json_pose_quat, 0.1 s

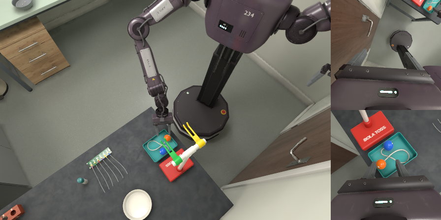R 543 -81 98, 45 36 -82, 63 -78 0, 56. L 286 386 638, 0 0 -100, 0 -100 0, 110. Camera 852 93 1202, -36 -20 -91, -53 85 2
{"right": {"position": [0.543, -0.081, 0.098], "rotation": [0.100, -0.899, -0.317, -0.284], "gripper": 0.056}, "left": {"position": [0.286, 0.386, 0.638], "rotation": [0.002, 1.000, -0.001, -0.001], "gripper": 0.110}}

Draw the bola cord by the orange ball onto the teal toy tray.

{"right": {"position": [0.538, -0.085, 0.129], "rotation": [0.101, -0.899, -0.317, -0.283]}, "left": {"position": [0.286, 0.385, 0.638]}}
